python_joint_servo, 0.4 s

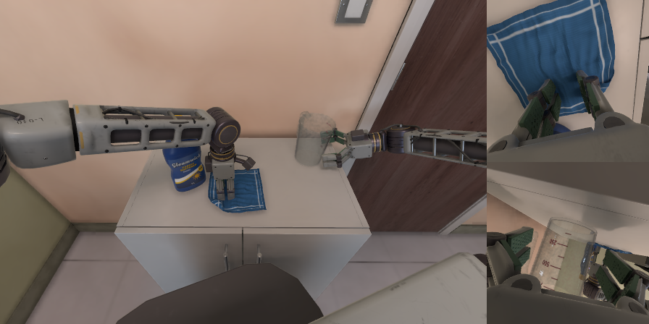R joints -46 95 15 85 2 57 -115, 551 -480 52, 50 80 -33, -85 52 -1, 112. L joints 101 2 -112 83 104 -70 151, 517 -121 19, 0 0 -100, -97 26 0, 39. Torso joints 253. Camera 103 -31 542, 68 -24 -70, -33 -94 0
right.servo_j([-0.805, 1.656, 0.269, 1.489, 0.037, 0.988, -2.011])
right.gripper.move(0.112)
left.servo_j([1.761, 0.041, -1.963, 1.443, 1.819, -1.217, 2.628])
left.gripper.move(0.039)
torso.move(0.253)

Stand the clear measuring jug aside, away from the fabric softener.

right.servo_j([-0.769, 1.388, 0.515, 1.486, -0.405, 1.140, -1.729])
right.gripper.move(0.072)
left.servo_j([1.760, 0.042, -1.965, 1.444, 1.817, -1.216, 2.626])
left.gripper.move(0.038)
torso.move(0.251)
